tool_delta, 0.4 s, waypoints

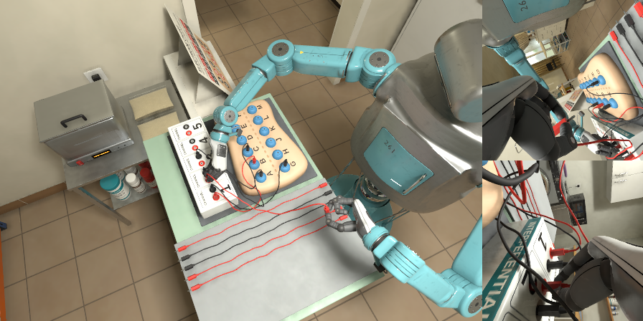R -146 929 401, -53 78 -33, 24 -24 -94, 0, tips 10 36 123, 16 55 126, 7 45 63. L 204 791 238, -87 42 28, -32 -3 -95, 2, tips 18 -34 107, 19 -56 108, 7 -45 63. Base. Camera 1896, -3 89 45, 100 3 0

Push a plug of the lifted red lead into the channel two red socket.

R500499502501501499500t508525490i506472486m500499501 L500500502500500500499t501488494i503513491m500500500 B500500500
